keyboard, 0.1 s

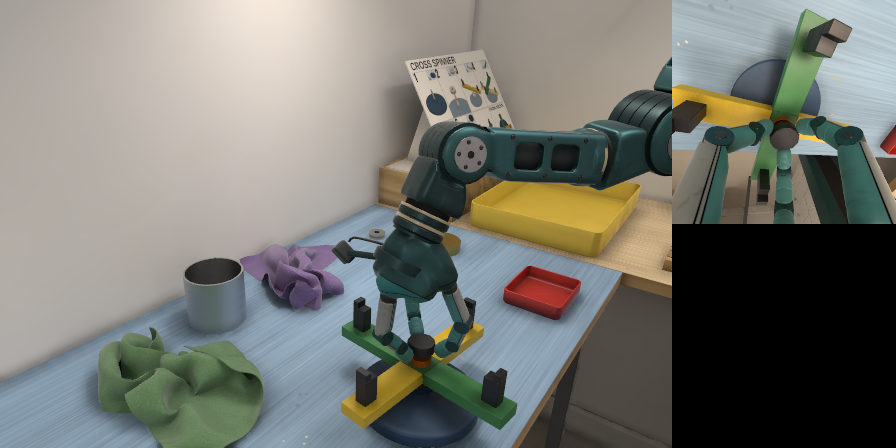R 106 390 539, 14 99 9, 83 -17 53, 33, tips 0 -23 153, 22 13 152, -22 13 152. Camera 487, 0 39 92, 100 0 0

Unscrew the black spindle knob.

> q12 x15 thumb 0 5 -1 middle 5 -2 -1
